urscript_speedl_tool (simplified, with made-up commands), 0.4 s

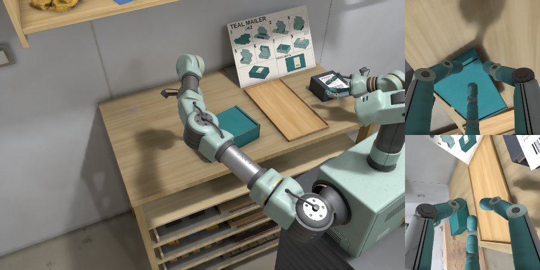R 468 920 1236, -80 38 46, 17 88 -44, 26, tips 0 -21 147, 18 11 146, -18 10 147. L -97 906 1081, -9 99 13, -55 -15 82, 36, tips 0 26 147, 22 -13 147, -22 -13 146. Base. Camera 1061, -4 68 73, 100 5 0

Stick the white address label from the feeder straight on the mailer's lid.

right: speedl(in_tool([0.056, 0.015, -0.040, 0.18, -0.06, -0.23]), a=5)
right: rq_move(208)
right: set_thumb([0.000, 0.000, 0.000])
right: set_index([0.000, 0.000, 0.000])
right: set_middle([0.000, 0.000, 0.000])
left: speedl(in_tool([0.000, 0.000, 0.000, 0.00, 0.00, 0.00]), a=5)
left: rq_move(190)
left: set_thumb([0.000, 0.000, 0.000])
left: set_index([0.000, 0.000, 0.000])
left: set_middle([0.000, 0.000, 0.000])
set_base([0.000, 0.000, 0.000])
